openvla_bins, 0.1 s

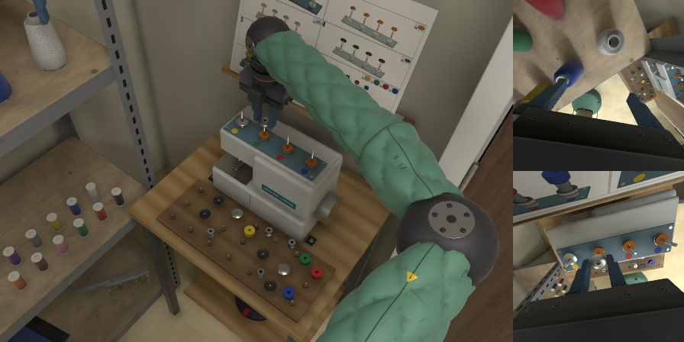R 19 -117 1040, -2 63 78, 79 49 -37, 29. L -422 -261 785, -2 63 78, 100 -4 6, 110. Camera 1715, 2 -63 -78

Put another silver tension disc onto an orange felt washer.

128 129 129 128 128 128 52 128 128 128 128 128 128 255
